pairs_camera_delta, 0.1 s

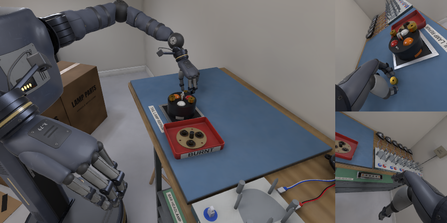R -135 117 328, -1 81 59, 98 11 -14, 96, tips 15 -12 123, 21 106 124, 4 106 125, -13 107 122, -28 104 102. L 86 -99 901, -1 81 59, -61 -48 64, 30, tips 15 -24 124, 24 -70 126, 7 -70 125, -10 -40 66, -21 -39 60. Base. Camera 497, 1 -81 -59

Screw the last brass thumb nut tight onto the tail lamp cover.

R: position x=+0 y=+0 z=+0 | L: position x=+0 y=+5 z=+3 rotation rx=+0.0 ry=+0.0 rz=-0.1 grip=-1 thumb thumb_x=-1 thumb_y=+0 thumb_z=+0 index index_x=+0 index_y=+0 index_z=+0 middle middle_x=+0 middle_y=+0 middle_z=+0 ring ring_x=+0 ring_y=+0 ring_z=+0 little little_x=+0 little_y=+0 little_z=+0 | base forward=+0 left=+0 turn_left=+0.0
